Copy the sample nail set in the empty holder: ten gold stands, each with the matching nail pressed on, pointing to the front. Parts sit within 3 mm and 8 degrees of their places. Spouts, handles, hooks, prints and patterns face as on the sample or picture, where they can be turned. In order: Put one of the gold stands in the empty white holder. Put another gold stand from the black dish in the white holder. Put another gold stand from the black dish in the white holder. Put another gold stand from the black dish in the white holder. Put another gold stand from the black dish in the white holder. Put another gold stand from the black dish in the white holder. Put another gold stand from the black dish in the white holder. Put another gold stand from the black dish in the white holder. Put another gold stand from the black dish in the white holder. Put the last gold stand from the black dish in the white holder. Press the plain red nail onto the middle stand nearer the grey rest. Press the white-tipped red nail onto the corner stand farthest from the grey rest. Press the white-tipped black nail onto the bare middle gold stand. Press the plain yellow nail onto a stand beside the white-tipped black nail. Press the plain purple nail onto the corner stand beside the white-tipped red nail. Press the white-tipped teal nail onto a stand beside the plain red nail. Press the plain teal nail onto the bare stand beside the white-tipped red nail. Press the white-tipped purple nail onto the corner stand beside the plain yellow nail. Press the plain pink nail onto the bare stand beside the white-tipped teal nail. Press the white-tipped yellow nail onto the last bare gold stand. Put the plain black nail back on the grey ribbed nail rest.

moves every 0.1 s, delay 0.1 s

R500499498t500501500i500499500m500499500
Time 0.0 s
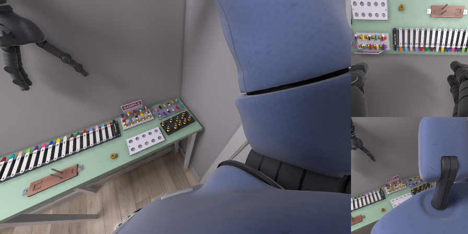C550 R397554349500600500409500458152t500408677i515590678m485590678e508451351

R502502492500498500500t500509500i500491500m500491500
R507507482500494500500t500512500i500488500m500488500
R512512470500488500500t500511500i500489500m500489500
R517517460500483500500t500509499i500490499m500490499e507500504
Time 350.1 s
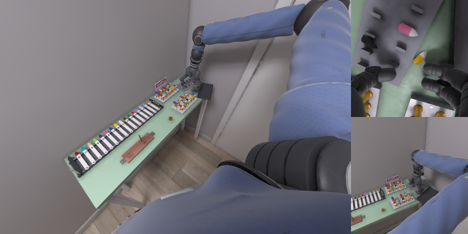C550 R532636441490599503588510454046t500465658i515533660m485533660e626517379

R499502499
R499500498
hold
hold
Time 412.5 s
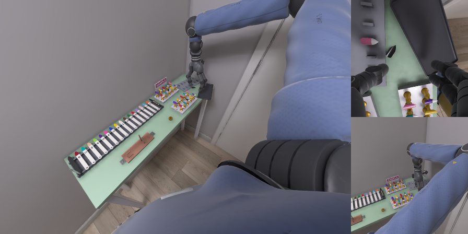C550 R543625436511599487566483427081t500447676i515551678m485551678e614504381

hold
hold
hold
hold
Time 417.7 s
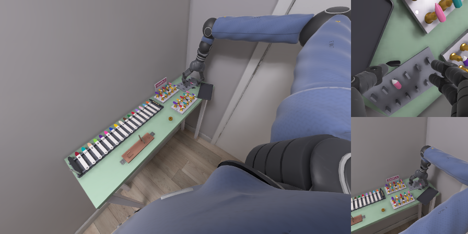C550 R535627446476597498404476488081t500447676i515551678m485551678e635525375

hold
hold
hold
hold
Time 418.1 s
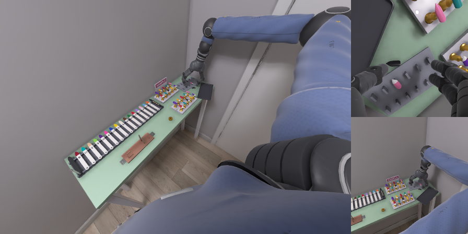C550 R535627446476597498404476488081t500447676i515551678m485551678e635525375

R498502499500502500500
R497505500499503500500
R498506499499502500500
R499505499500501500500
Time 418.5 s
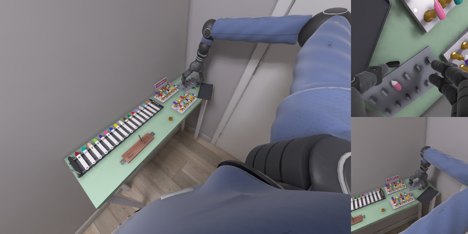C550 R535629447476597497403476491081t500447676i515551678m485551678e634526375

hold
R499500498
hold
hold
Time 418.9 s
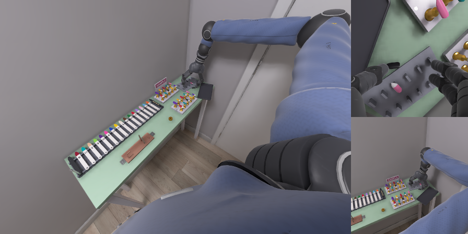C550 R535630447476597498403476491081t500447676i515551678m485551678e634526375

R500498499
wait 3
R499499499
R499500499
hold
R500498499
Rt500501500
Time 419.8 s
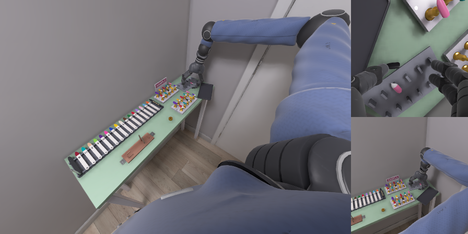C550 R535630447476597498403476491081t500448676i515551678m485551678e634526376

hold
R499498498
hold
hold
R497498499
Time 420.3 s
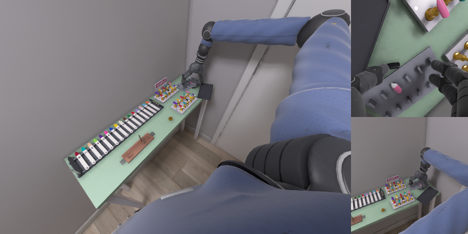C550 R535630447476597498403476491080t500448676i515551678m485551678e634526376

R495498498
R494499498500499500500
R493499497500497500500
R494498496500494500500
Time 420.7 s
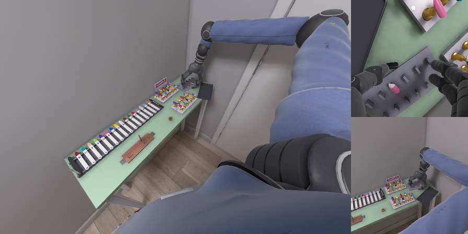C550 R533630447476597497403476490080t500448676i515551678m485551678e633526377

R495498495500491501500
R495498494500491501500
R495498494501491500500
R496499495501492500500
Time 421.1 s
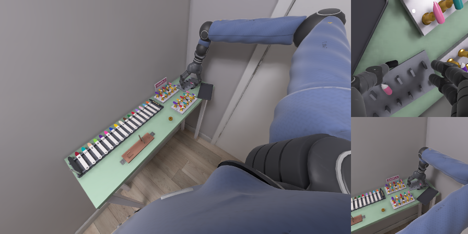C550 R530630445476597495406475478080t500448676i515551678m485551678e631526377

R497498496500493500500
R498498497
R499497498500498500500
R504490497500494500500
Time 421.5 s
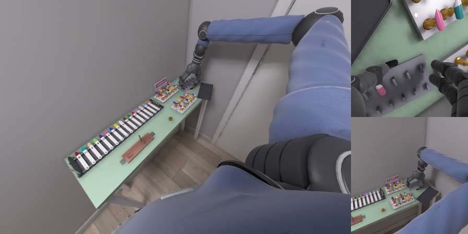C550 R530630444476597493408475470080t500448676i515551678m485551678e630525378

R507484495500490500500
R504488496500493500500
hold
hold
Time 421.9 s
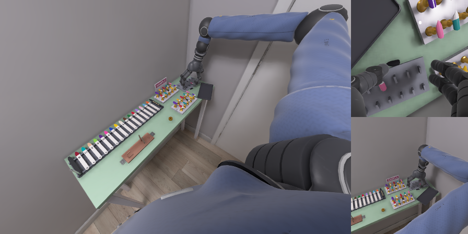C550 R532626443477597491411475461080t500448676i515551678m485551678e631524378

R500499499
hold
R500496499501497500500t500508494i500491494m500492494
R500492500502492500500t500512488i500488489m500488489e494492502
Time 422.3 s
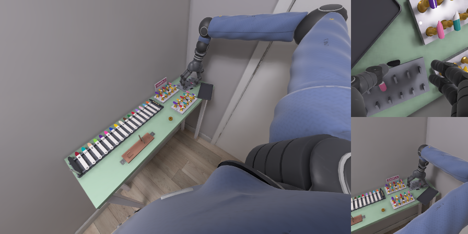C550 R532626442477597490411475461080t500449676i515551678m485551678e631523377

R500490500503484499500t500512486i500487485m500487485e492490503
R501489501505475499500t500510491i500498499m500498499e490491504
R502493501507467500500t500507500i500497501m500497501e489490504
R501494501507463500500t500498501i500496494m500496494
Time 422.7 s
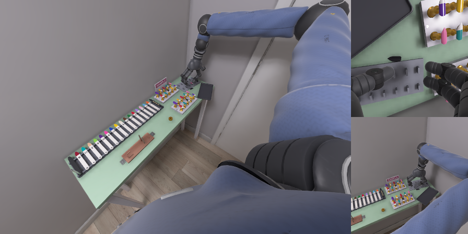C550 R533623444481598490432480429052t500464663i515539669m485540669e628518378

R500496500508461499500t500497500i500496493m500496493
R500498500508461499500t500498497i500498493m500498493
R500500498508461500500t500501495i500500497m500500497e492490502
R499501498508460500500t500502496m500499498
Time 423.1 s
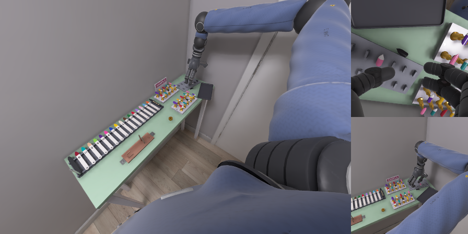C550 R533623444487599492484490402048t500463661i515534661m485534661e624513379

R498501497508460500500t500503501i500498499m500498499
R498504496508461500500t500507500i500493498m500493498
R498505496509461500500t500500501i500499500m500499500e499495499
R498506495509460499500t500499498i500502501m500501501
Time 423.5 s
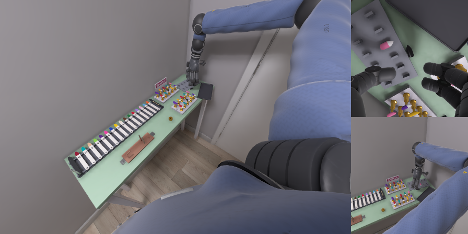C550 R533625443490599496537500407040t500468660i515530659m485530659e623510379

R496507494508463500500i500504501e503506500
R497510494507466500500e506515501
R498511496505474500500m500501500e505513501
R498511498503484500500
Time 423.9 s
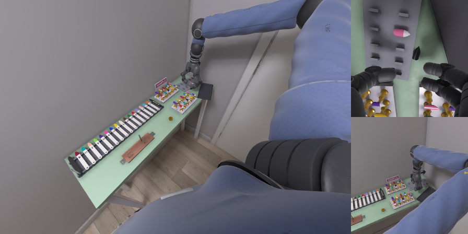C550 R532629442491600502580509440045t500465659i515533660m485533660e625513379

R498512497502492500500
R499510497501497500500
R500506499
hold
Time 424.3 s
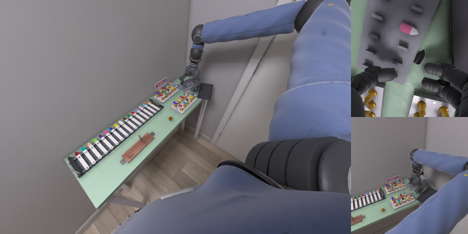C550 R531635441491600504586510450046t500465659i515534660m485533660e625515379

hold
hold
R499498498
hold
R499498498
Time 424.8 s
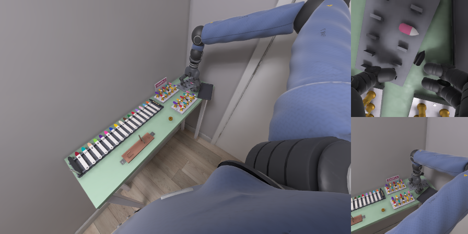C550 R531635441491599504586510450046t500465659i515534660m485533660e625515379

hold
hold
R499498499
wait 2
R500502499
R500505499500501500500
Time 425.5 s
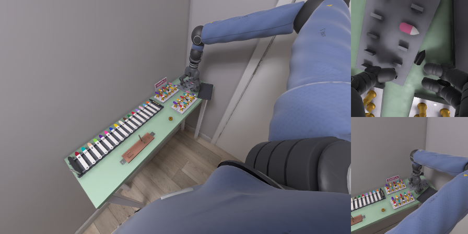C550 R531635441491599504586510450046t500465659i515534660m485533660e625515379

R500504499
R500502499
hold
hold
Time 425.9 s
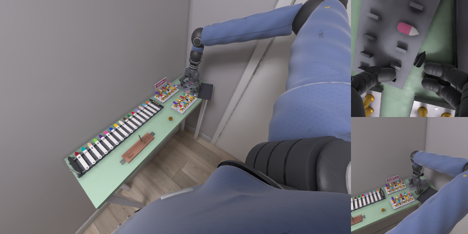C550 R531637441491599504585510449046t500465659i515534660m485533660e624516380

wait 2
R499499499
R500499499
hold
R500498499
hold
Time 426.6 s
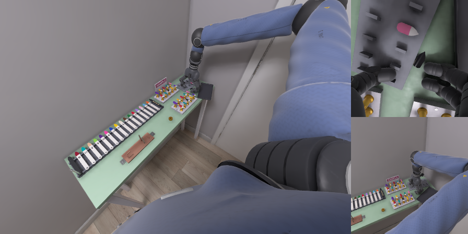C550 R531637442491599504585510449046t500465659i515534660m485533660e625516380

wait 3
R499499499
R499500499
Re503510501
Re499502501
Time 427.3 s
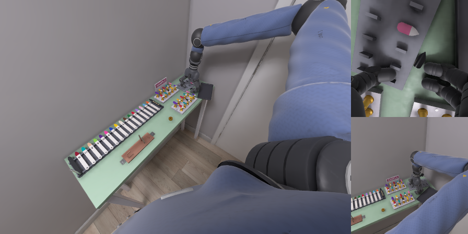C550 R531637442491599504586510449046t500465659i515534660m485533660e625518380

hold
hold
hold
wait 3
R499498499501501500500
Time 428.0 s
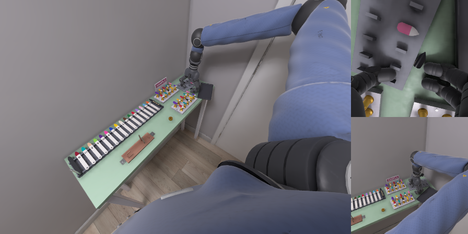C550 R531637442491599504585510449046t500465659i515533660m485533660e624516380

hold
R498498500
R497498501
hold
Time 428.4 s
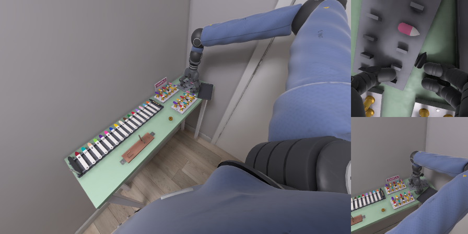C550 R530637442491599504585510448046t500465659i515534660m485533660e624516380

R499498500
hold
R499497499
R499496499
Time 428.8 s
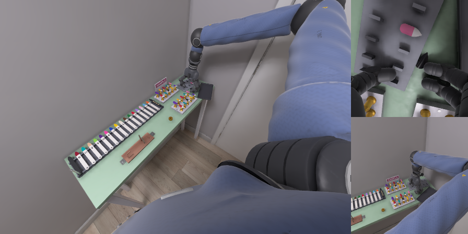C550 R530637443491599504585510448046t500465659i515534660m485533660e623516380

R499496499
R499496499
hold
R499497500
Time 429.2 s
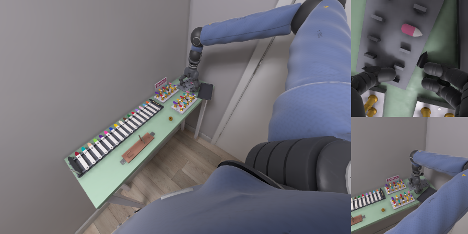C550 R530636443491599504585510448046t500465659i515534660m485533660e623516380

R499497500
R499497500
hold
hold
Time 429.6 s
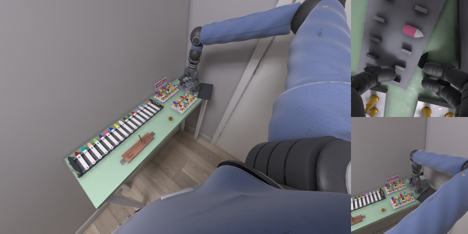C550 R530636443491599504585510448046t500465659i515534660m485533660e623515380

hold
R499497499
R498496500
R497496501
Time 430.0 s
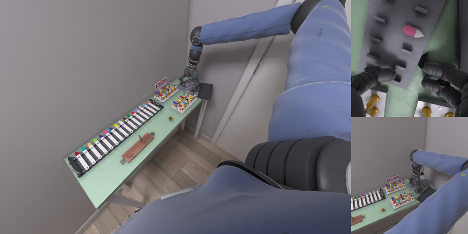C550 R530635443491599504585510448046t500465659i515534660m485533660e623515380

R497497502
R497498502
R496498502
R496498502
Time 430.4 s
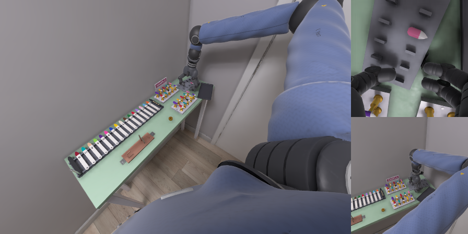C550 R528635445491599504585510448046t500465659i515534660m485533660e621515381

R497498501
R498498501
R498498501
R498499500
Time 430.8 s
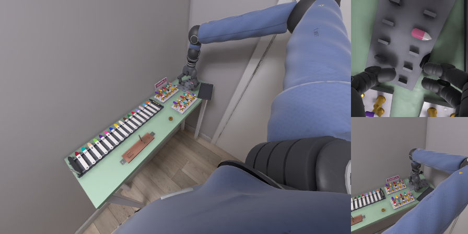C550 R527635446491599504585510448046t500465659i515534660m485533660e620515382

hold
R500495499
R502491498499501499500
R505487497497508495500
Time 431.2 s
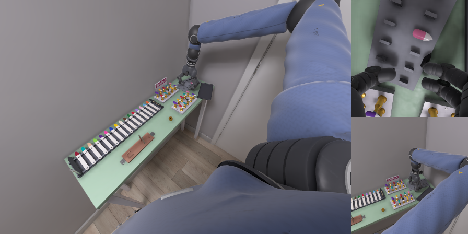C550 R528633446492600503584508446046t500465659i515534660m485533660e620514382

R506487497495514492500
R503491497496510494500
hold
R501499499
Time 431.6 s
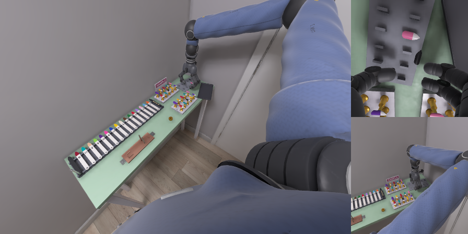C550 R530630445499600500577501437046t500465659i515534660m485533660e615512383

hold
hold
R499498498
hold
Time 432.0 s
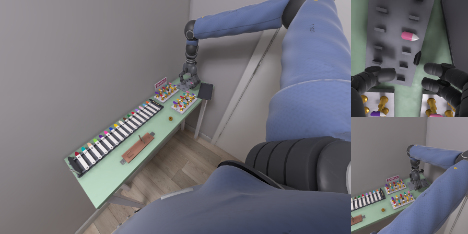C550 R530631445499600500578500437046t500465659i515534660m485533660e615512384

R499498498
hold
hold
R500490498499501498500t500497503i500505506m500505506
R503482497497503497500t500493511i500513518m500514518
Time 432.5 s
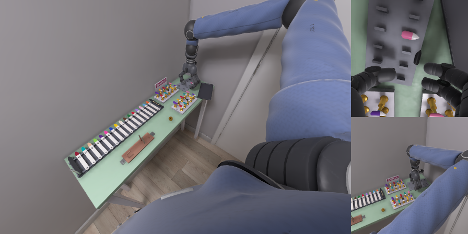C550 R530629445500600499577499436047t500465659i515535661m485534661e614511384

R510477493496505495500t500485517i500515517m500516516e491487500
R519478488495506493500e492485499
R524484486494507492500i500505503e491481498
R525491486494507493500t500497502m500501501e490483499
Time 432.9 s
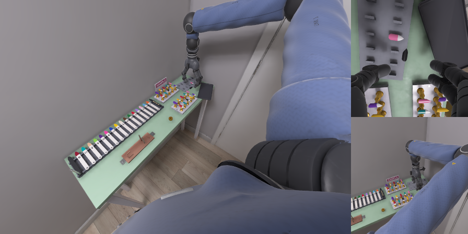C550 R538621441508599491571488430077t500450677i515550678m485550677e612504382

R517500490495505494500
R508507495496503496500t500499500
R503506498498502497500t500499500
R501501498
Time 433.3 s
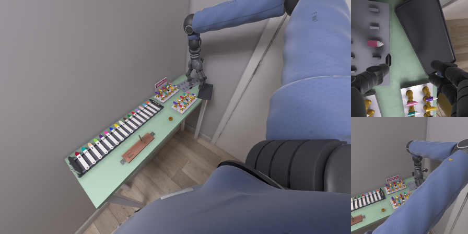C550 R543624438514598485566480427080t500448677i515551678m485550678e609503383

hold
R500498498500500500500
hold
R500504499
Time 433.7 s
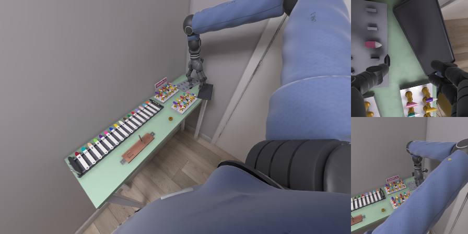C550 R543623438514598485565479427080t500448677i515551678m485550678e609503383

R500508499
R500509499
R500508499500499500500
R500505499
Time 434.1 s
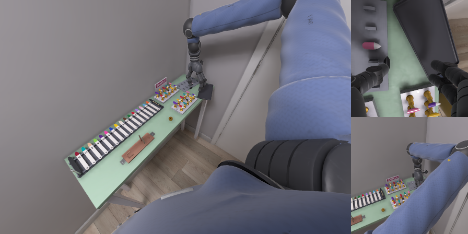C550 R543628438514598485566479428080t500448677i515551678m485550678e609505384

R500503499500500500500
hold
hold
hold
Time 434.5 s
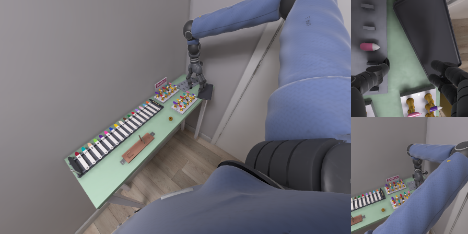C550 R543629438514598485566479428080t500448677i515551678m485550678e608505384

R499498498
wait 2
R499499499
hold
R500500499
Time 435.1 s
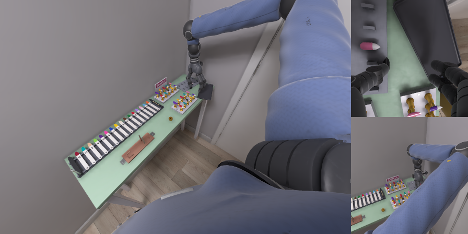C550 R543629438514598485566479428080t500448677i515551678m485550678e608506384

hold
hold
R499499498
R499500498
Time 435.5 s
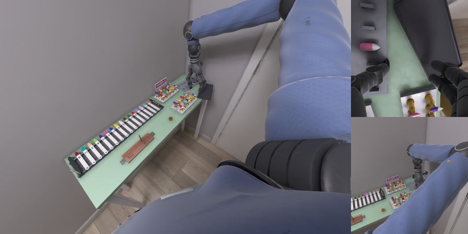C550 R543630438514598485566479428080t500448677i515551678m485550678e608506384

R500498499
R500498499
hold
hold
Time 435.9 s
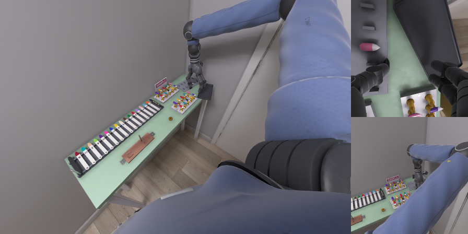C550 R543630438514598485566479428080t500448677i515551678m485550678e609506384

hold
hold
hold
R500496498497500497500
